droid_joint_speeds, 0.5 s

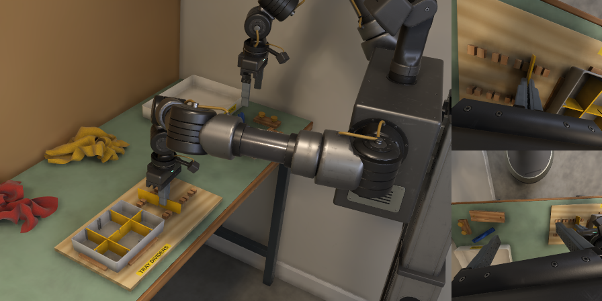R joints 144 13 -130 119 -43 35 -168, 436 -129 308, 0 0 -100, 0 100 0, 110. L joints 92 8 -113 71 -69 9 148, 594 117 46, 0 0 -100, 11 99 0, 2. Torso joints 802. Camera 79 1191 990, 26 -80 -54, -94 -34 6

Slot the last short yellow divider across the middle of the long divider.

[-0.01, -0.01, 0.00, -0.01, 0.00, 0.00, 0.00, 0.00, 0.21, 0.09, 0.03, 0.13, -0.09, 0.13, 0.00, 1.00, 0.001]
